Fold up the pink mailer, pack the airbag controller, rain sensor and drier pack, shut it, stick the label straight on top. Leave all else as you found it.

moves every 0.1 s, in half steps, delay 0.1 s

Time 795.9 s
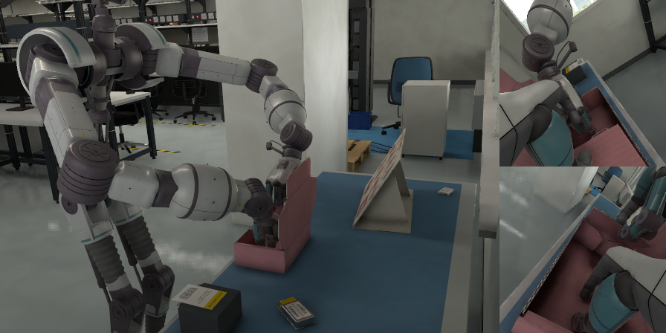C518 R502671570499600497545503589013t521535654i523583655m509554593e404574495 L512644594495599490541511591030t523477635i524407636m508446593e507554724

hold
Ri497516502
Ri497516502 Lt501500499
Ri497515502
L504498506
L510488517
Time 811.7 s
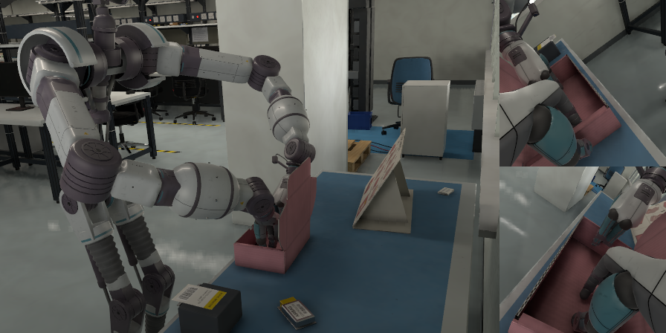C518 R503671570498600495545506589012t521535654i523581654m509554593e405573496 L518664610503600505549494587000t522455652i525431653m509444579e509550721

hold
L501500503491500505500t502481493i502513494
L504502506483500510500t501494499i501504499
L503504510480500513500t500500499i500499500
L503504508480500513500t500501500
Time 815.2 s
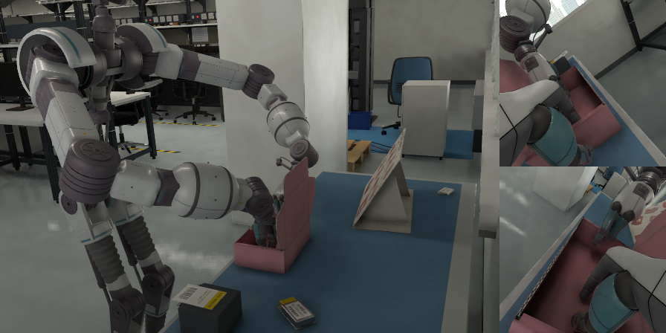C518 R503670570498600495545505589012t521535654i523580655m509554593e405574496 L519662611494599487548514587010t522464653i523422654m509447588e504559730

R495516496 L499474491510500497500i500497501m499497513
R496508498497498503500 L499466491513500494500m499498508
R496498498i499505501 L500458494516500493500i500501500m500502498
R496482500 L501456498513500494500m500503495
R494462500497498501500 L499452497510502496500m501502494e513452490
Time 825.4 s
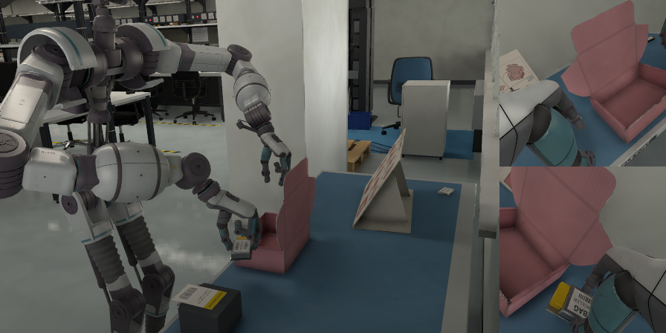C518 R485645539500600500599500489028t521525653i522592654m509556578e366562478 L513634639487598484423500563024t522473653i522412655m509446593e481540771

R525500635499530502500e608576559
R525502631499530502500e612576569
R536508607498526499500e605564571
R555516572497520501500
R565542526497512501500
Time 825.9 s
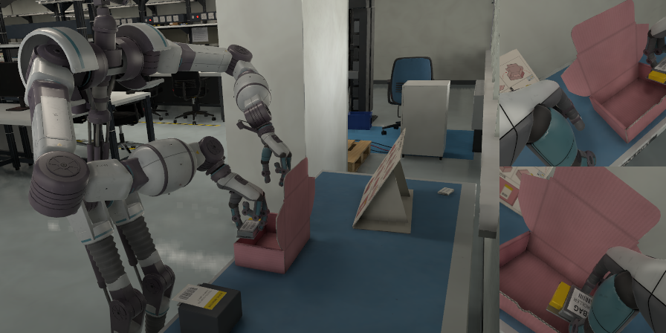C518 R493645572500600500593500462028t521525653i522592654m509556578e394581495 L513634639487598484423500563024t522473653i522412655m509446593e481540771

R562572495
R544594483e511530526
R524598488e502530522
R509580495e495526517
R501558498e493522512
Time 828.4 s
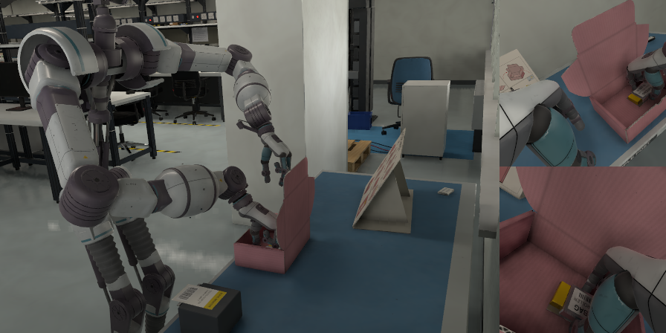C518 R504671572500600499591500459031t521523653i522594654m509556578e398591503 L513634639487598484423500563024t522473653i522412655m509446593e481540771

Ri500501500
Rt500494500i500505500m500500501
Rt500489500i500509500m500499507
Rt500488500i499510500m500498509
Rt500490500i499509500m500499511
Rt500497500i499506500
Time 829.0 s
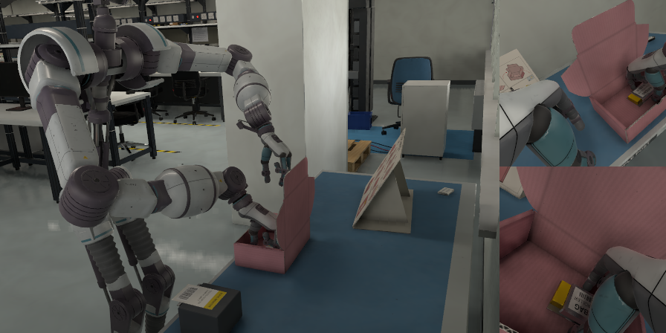C518 R504671572500600499591500459047t521512653i521604654m509554587e398591503 L513634639487598484423500563024t522473653i522412655m509446593e481540771

Rt500502500m500501505
Rt500504500i500500501m500501503
Rt500504500i500497500
Rt501509500i501491500m500500498
R500500500t501513499i502486499m500499496
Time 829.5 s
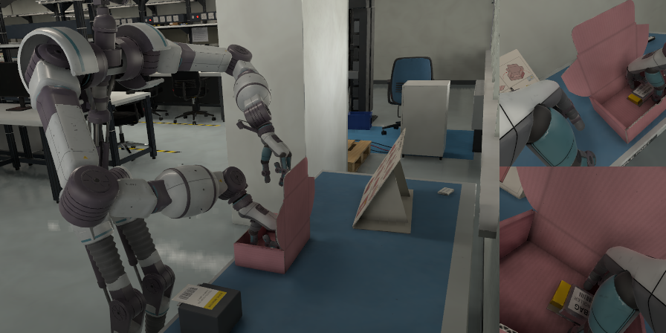C518 R504671572500600499591500459045t521514653i521605655m509555593e398591503 L514634639487598484423500563024t522473653i522412655m509446593e481540771

R500494500t501515499i502485499
R500486500t500507500i501491500m500500496
R499468502t500490501i499508501m500500504
R497446501t499487500i498510500
R487422506t500488500i499510500e504470480
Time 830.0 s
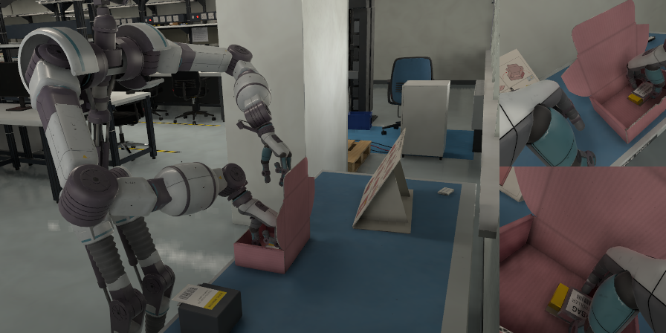C518 R504665572500600499591500459039t522517653i522599655m509554592e398590502 L514634639487598484423500563024t522473653i522412655m509446593e481540771

R471402514t500496500i500503500e502462475
R457402521t500501500i500499500e497466475
R450426523i500498500e492480482
R457460506e485486483
R473484472
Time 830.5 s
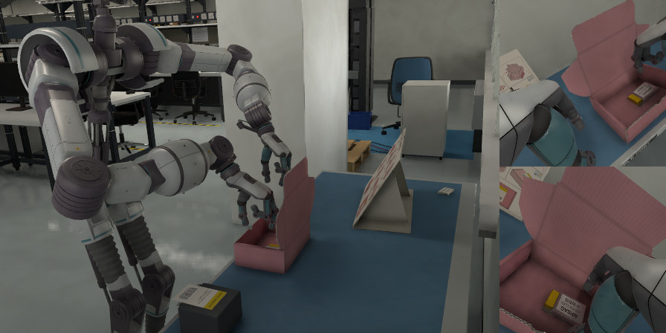C518 R495646576500600500591500459043t521514653i521602655m509554593e397583497 L513634639487598484423500563024t522473653i522412655m509446593e481540771

R483496430
R481506397e429464452
R476508378e416456447
R476504372500502500500e413450448
R483506372e420454457
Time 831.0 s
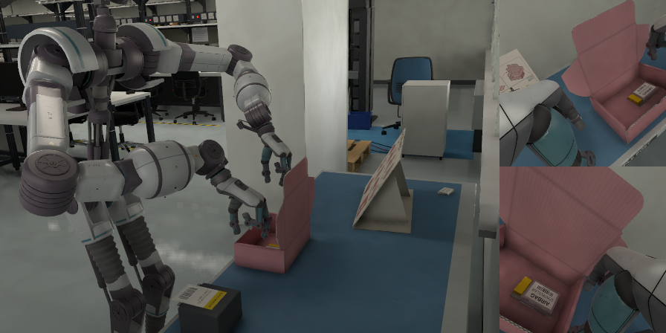C518 R489646551499600499591500458043t521514653i521602655m509554593e379574486 L514634639487598484423500563024t522473653i522412655m509446593e481540771

R499504374e436456466
R516504375e454460475
R533502375e471466482
R542500375e484470485
R541502376e494476489
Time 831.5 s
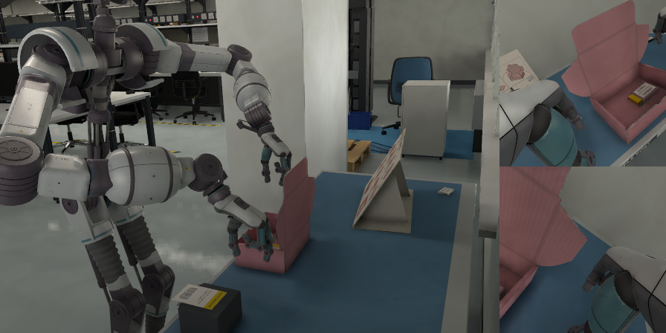C518 R493647520499600499591501458043t521514653i521602655m509554593e369565480 L514634639487598484423500563024t522473653i522412655m509446593e481540771

R541502376e497478490
R543498377501502498500e504480495
R541500378e510484497
R541500378e516488498
R541504378e523490501
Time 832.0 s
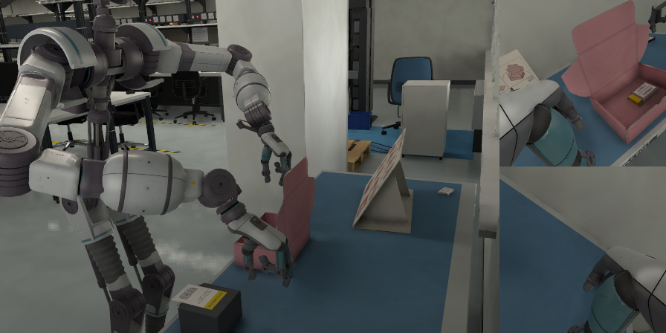C518 R503647489499600500591501458043t521514653i521602655m509554593e371560478 L513634639487598484423500563024t522473653i522412655m509446593e481540771

R543502377e531492504
R544500375e536492506
R541502376
R541506383
R541506389
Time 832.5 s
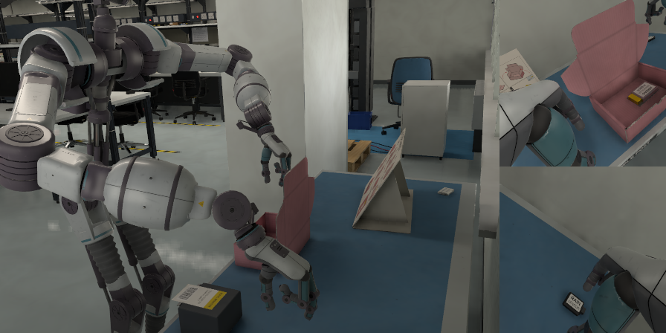C518 R513648458499600500591501458043t521514653i521602655m509554593e381559480 L513634639487598484423500563024t522473653i522412655m509446593e481540771

R533526414
R521554453498502499500
R512568486
R507562503e523526518
R504540506
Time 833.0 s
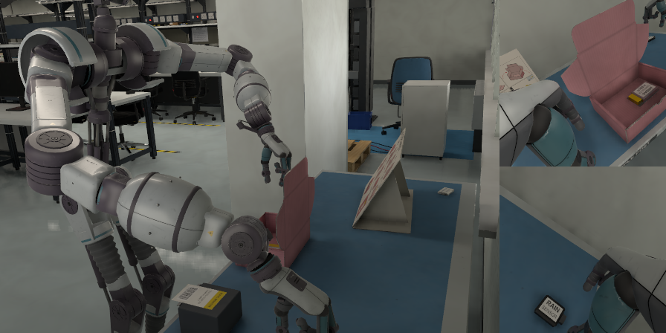C518 R519658446499600501590501457043t521514653i521602655m509554593e391563485 L514634639487598484423500563024t522473653i522412655m509446593e481540771

R501520507
hold
hold
R502510512498504499500
R504518523500510500500
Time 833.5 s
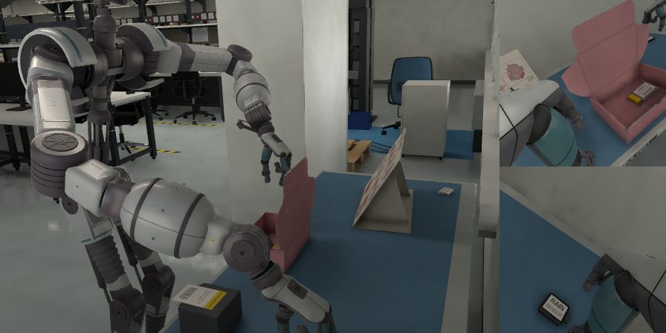C518 R519662447500600499590500456043t521514653i521602655m509554593e392565486 L514634639487598484423500563024t522473653i522412655m509446593e481540771

R504530534500514500500
R504532534500516500500
R503536525
R502536512500506500500
R501530503
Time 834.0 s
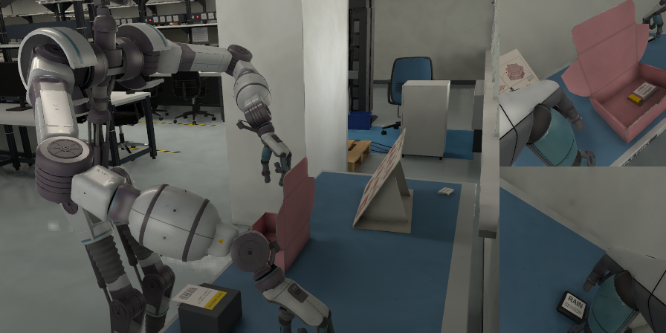C518 R520670454500600500585500448043t521514653i521602655m509554593e394570489 L514634639487598484423500563024t522473653i522412655m509446593e481540771

R500524500
hold
hold
hold
hold
hold
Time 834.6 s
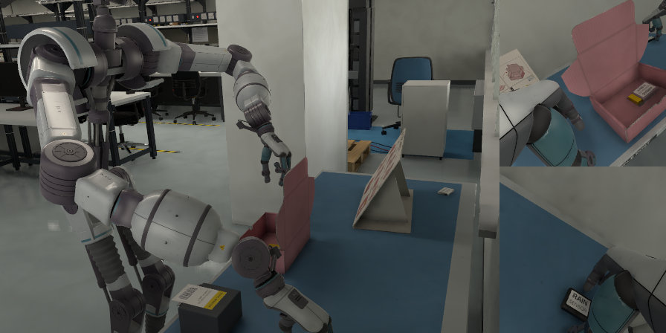C518 R520672454500600500585500447042t521515653i521601655m509554593e395571490 L513634639487598484423500563024t522473653i522412655m509446593e481540771

R498504499t500501500i500498500
Rt500505500i500495500
hold
Ri500495500
Rt500504500i500495500
Rt500504500i501495500
Ri501495500
Rt500504500i501495500
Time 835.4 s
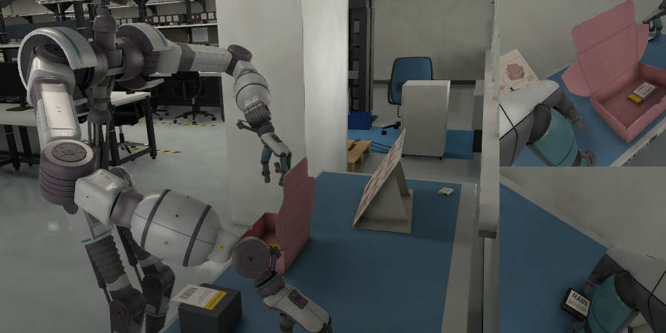C518 R520672454500600500585500447033t521521653i521595655m509554593e394571489 L513634639487598484423500563024t522473653i522412655m509446593e481540771

Ri500495500
Rt500504500i500495500
Rt500504500i500495500
Ri501494500
Rt501504500i501494500
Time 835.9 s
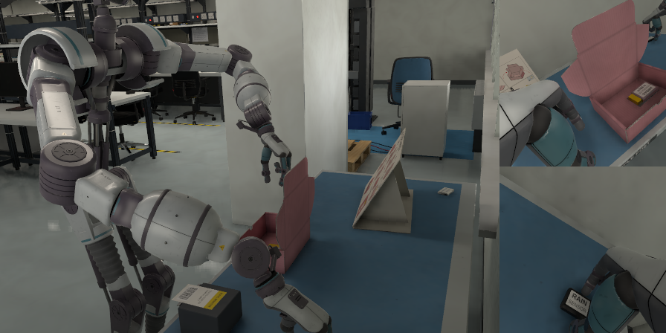C518 R520672454500600499585500447026t521525653i522590655m509554593e394571489 L513634639487598484423500563024t522473653i522412655m509446593e481540771

Rt500504500i501494500
Rt500504500i501494500
Rt500504500i501494500
Rt500499500i500497499
Rt501505499i501493498m500500498
Rt501510498i502488497m500499496
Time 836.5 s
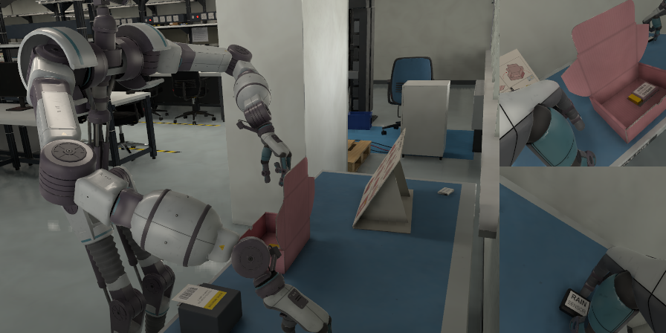C518 R520672454500600499585500447021t521528653i523586655m509554593e394571489 L513634639487598484423500563024t522473653i522412655m509446593e481540771

Rt501514497i502486497
R499504502m500500496
Rt501514497m500500496
Rm500500496
Ri502486497m500500496
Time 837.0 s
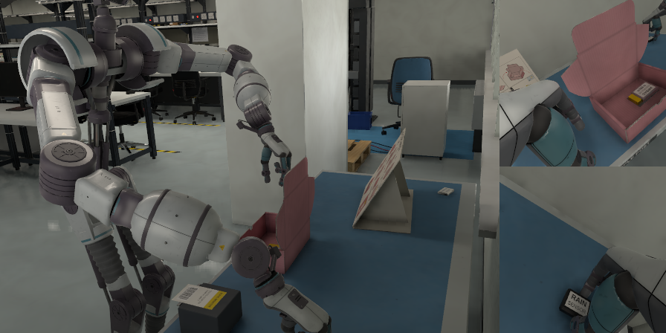C518 R520672454500600499585500447019t521530653i523585654m509554588e394571489 L513634639487598484423500563024t522473653i522412655m509446593e481540771

hold
Rm500500496
R499490502
R499464502m500500497e491476485
R500426500m500501498e480458475
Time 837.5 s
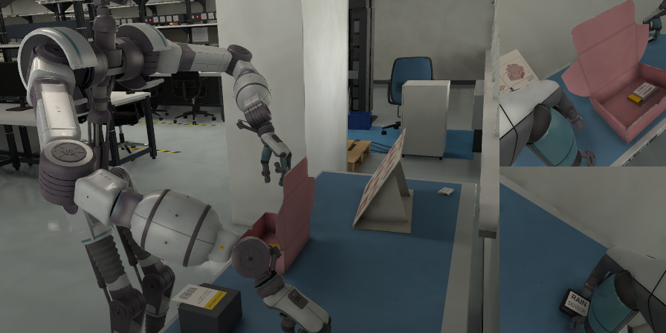C518 R520672454500600500585500447019t521530653i523585655m509553582e394571489 L514634639487598484423500563024t522473653i522412655m509446593e481540771

R500390500e472444467
R491386516e463448468
R480404539502498501500m500502499e454458470
R464442572e446474474
R451478601501496503500e442490479
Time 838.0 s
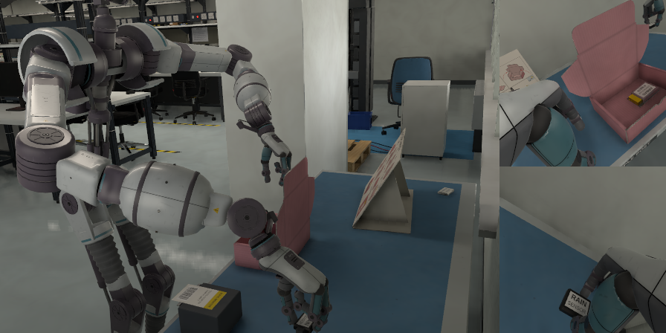C518 R518647459500600499585499448020t521530653i523585655m509555579e383559481 L514634639487598484423500563024t522473653i522412655m509446593e481540771

R441500619501496503500e444500484
R439500624499496502500e446502489
R438500626502496501500e454502492
R437504628502496501500e461506495
R438504626501496503500
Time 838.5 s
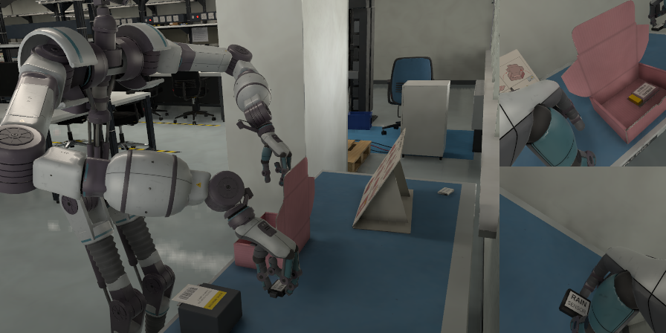C518 R505645485500600499586499450020t521530653i523585655m509556579e372559478 L514634639487598484423500563024t522473653i522412655m509446593e481540771

R440504627501494503500
R447502625
R459504628501496503500e507520509
R481502633501496503500e533526515
R501504636501496503500e556534523
